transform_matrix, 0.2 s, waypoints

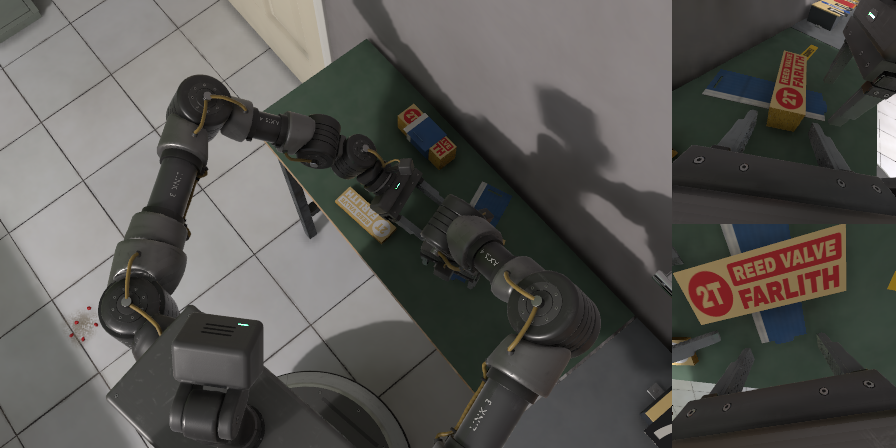R 512 -28 35, 0 0 -100, 16 -99 0, 88. L 577 67 37, 14 -84 -53, -99 -17 0, 72. Base. Camera 123 -219 1400, 22 29 -93, 65 -76 -9
right matrix: 0.987 0.164 -0.003 0.512 0.164 -0.987 0.002 -0.028 -0.003 -0.002 -1.000 0.035; gripper: 0.088
left matrix: 0.093 -0.986 0.141 0.577 -0.521 -0.168 -0.837 0.067 0.848 0.004 -0.529 0.037; gripper: 0.072
base: 0.000 0.000 0.000

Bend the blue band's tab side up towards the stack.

right matrix: 0.986 0.165 -0.002 0.512 0.165 -0.986 0.002 -0.027 -0.001 -0.003 -1.000 0.034
left matrix: 0.093 -0.986 0.141 0.577 -0.521 -0.168 -0.837 0.066 0.848 0.004 -0.529 0.036
